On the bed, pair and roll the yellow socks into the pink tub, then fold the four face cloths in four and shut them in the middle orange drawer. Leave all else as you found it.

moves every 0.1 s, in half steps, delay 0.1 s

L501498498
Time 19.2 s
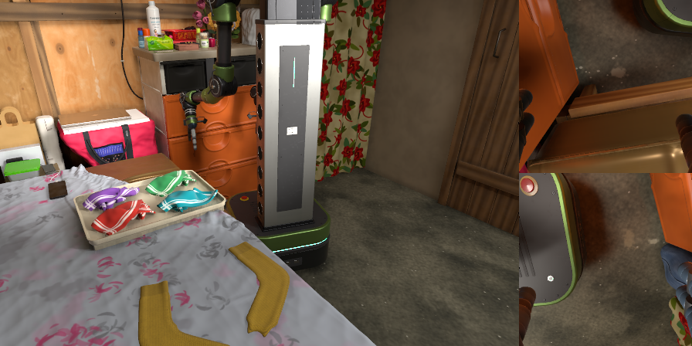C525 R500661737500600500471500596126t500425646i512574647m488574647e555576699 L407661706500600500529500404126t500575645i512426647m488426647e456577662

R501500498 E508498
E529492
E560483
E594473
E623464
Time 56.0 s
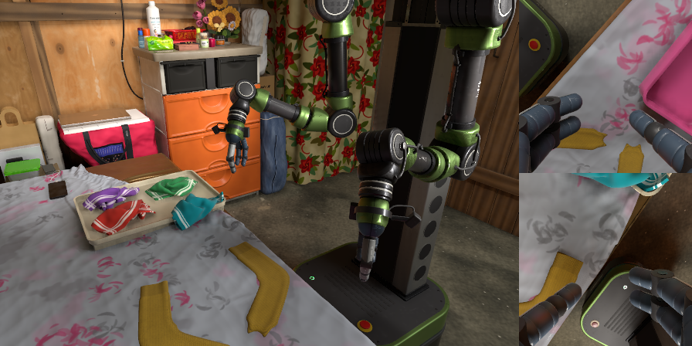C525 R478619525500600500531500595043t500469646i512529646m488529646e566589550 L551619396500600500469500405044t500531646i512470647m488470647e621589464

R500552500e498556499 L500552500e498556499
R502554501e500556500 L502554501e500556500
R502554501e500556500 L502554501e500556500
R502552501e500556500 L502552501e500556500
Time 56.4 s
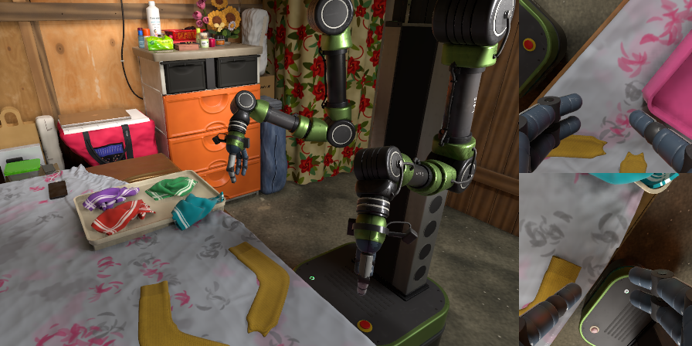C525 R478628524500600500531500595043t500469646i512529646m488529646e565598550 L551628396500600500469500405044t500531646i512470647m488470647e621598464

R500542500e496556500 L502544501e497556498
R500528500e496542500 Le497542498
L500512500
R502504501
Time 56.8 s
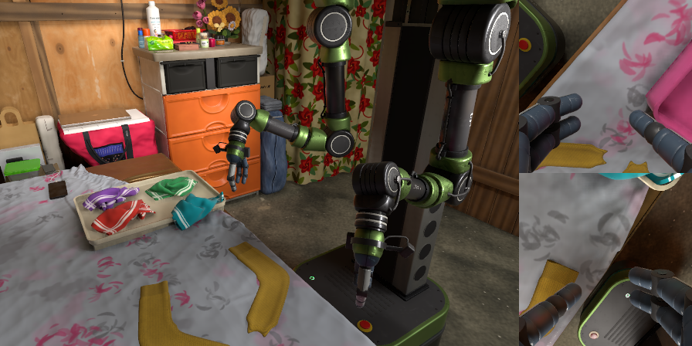C525 R478634524500600500531500595043t500469646i512529646m488529646e565606550 L551634396500600500469500405044t500531646i512470647m488470647e621606464

hold
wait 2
L501500503
L500500504 B500501500
L500500507 B500503500
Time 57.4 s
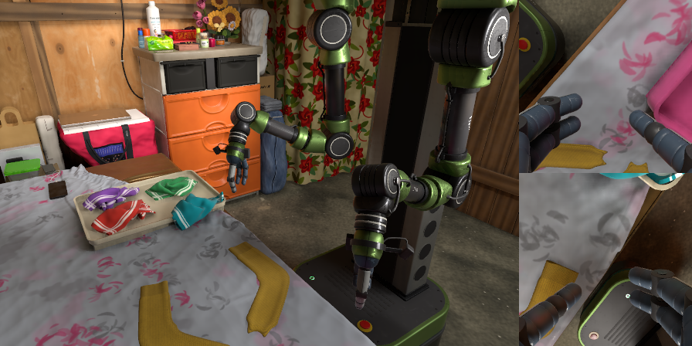C525 R478635524500600500531500595043t500469646i512529646m488529646e565606550 L551635396500600500469500405044t500531646i512470647m488470647e621606463

L498500511 B501504500
L497500512 B501505500
L494500513 B501506500
L493500515 B501507500
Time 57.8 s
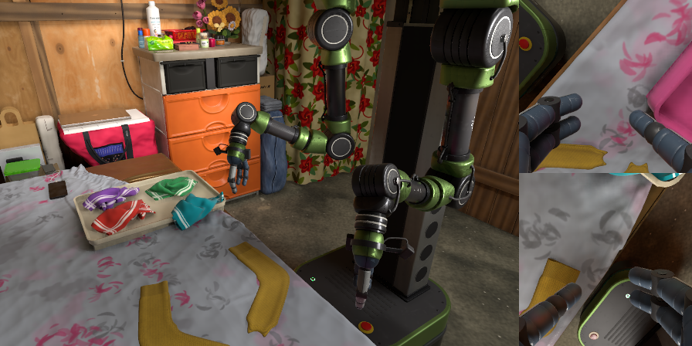C525 R479635523500600500531500595043t500469646i512529646m488529646e566606548 L551635396500600500469500405044t500531646i512470647m488470647e622606462

L494500517 B501508500
L492500521 B501508501
L493498524 B502509501
L492498525 B502509500
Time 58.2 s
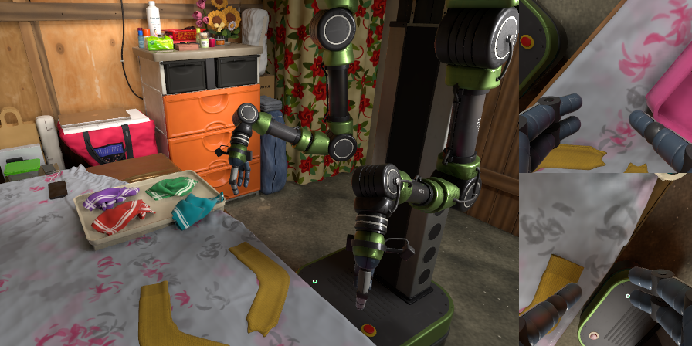C525 R480635519500600500531500595043t500469646i512529646m488529646e567606544 L551635396500600500469500405044t500531646i512470647m488470647e624605458

L492500525 B502510500
L491500527 B502510500
L491500527 B502511500
L488500528 B501511500
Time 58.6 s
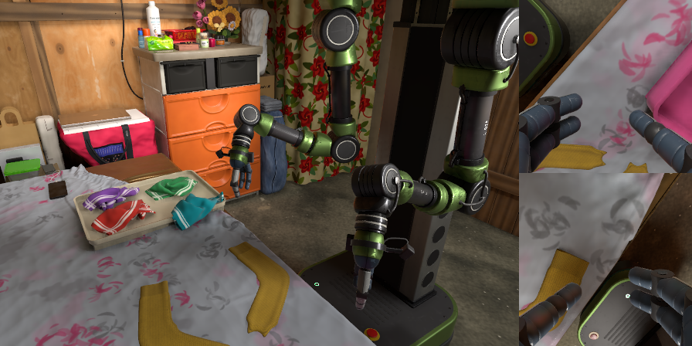C525 R482635515500600500531500595043t500469646i512529646m488529646e569606540 L551635396500600500469500405044t500531646i512470647m488470647e627605453

L489500526 B501511501
L490498529 B502511501
L490498529 B502511500
L490500529 B502510500
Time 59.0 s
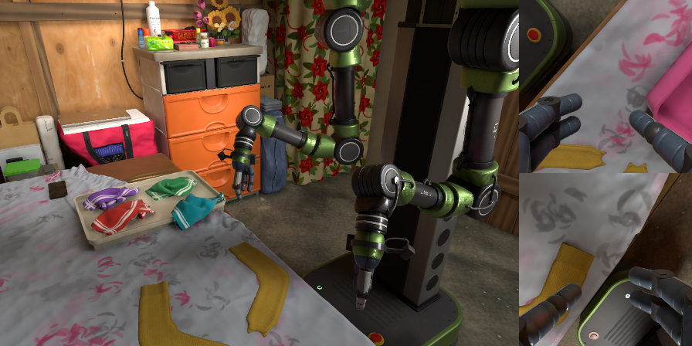C525 R484635511500600500531500595043t500469646i512529646m488529646e570606536 L551635396500600500469500405044t500531646i512470647m488470647e630605448

L491500527 B502510500
L492500525 B502510500
L491500523 B501509500
L492500521 B501508501
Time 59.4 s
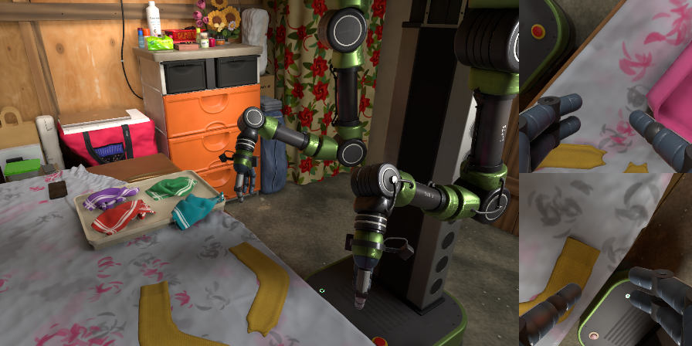C525 R485635507500600500531500595043t500469646i512529646m488529646e572606532 L551635396500600500469500405044t500531646i512470647m488470647e632605443

L492498521 B501508501
L493498519 B501507500
L494498517 B501506500
L495498516 B501505500
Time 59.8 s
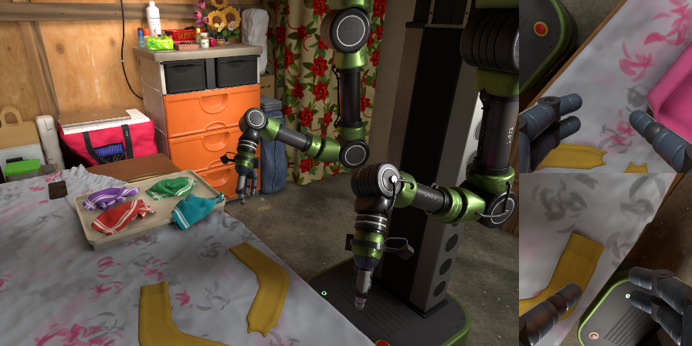C525 R486635504500600500531500595043t500469646i512529646m488529646e573606529 L550635396500600500469500405044t500531646i512470647m488470647e633605440

L497500512 B501504500
L497500510 B500503500
hold
hold
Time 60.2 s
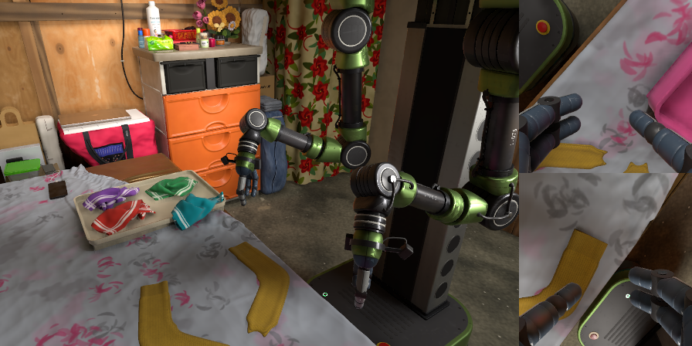C525 R487635502500600500531500595043t500469646i512529646m488529646e574606528 L550635397500600500469500405044t500531646i512470647m488470647e634605438

L501498503
hold
hold
hold
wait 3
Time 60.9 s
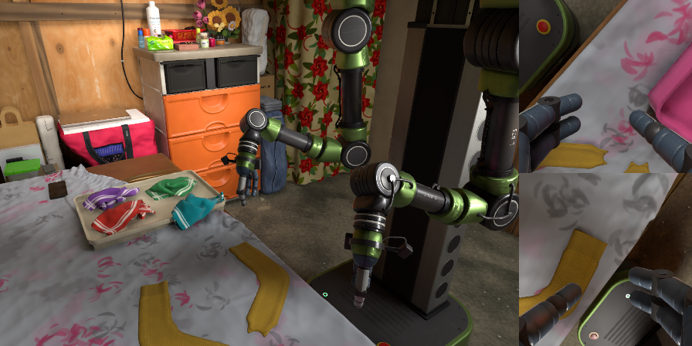C525 R487635503500600500531500595043t500469646i512529646m488529646e574606528 L550635397500600500469500405044t500531646i512470647m488470647e634605438

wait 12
R492500486500502500500t500501500 L487500502500502500500t500499500i500501500m500501500
R483500471500504500500t500507499i500496500m500496500 L473500502500504500500t500493499i500505499m500505499
R467500450500506500500t500504500i500498501m500498501 L450500502500506500500t500496500i500504500m500503500
R456500434500508500500t500507499i500496500m500496500 L433502502500510500500t500493498i500506499m500505499
R447504421500512500500t500514496i500488498m500488498 L419504502500512500500t500487496i500511498m500511498
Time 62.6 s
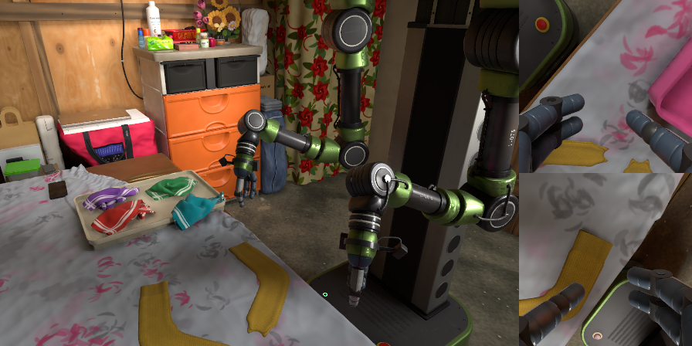C525 R484635498500600500533500594037t500474645i512527646m488527646e569606528 L545635397500600500467500406036t500526645i512474646m488473646e628606436

R441506413499514502500t500499500i500499500m500499500 L411506504500514500500t500501500i500499500m500501500
R436510409499514502500 L406510504500514500500i500497501
R433512410499514502500 L405512503499514502500
R432514412499514502500 L405516503501514503500
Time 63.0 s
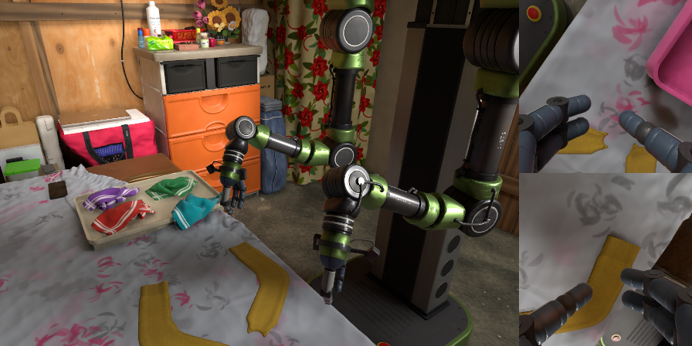C525 R474636484501600500540499592032t500475645i512524646m488524646e557607526 L531636397501600500460500408032t500525645i512476646m488476646e616607432

R431518413499516502500 L405518503501516503500
R427522416499516502500 L405524503502516501500
R425526419499516502500 L405526503500518500500
R423530423499516502500 L406532501499518502500
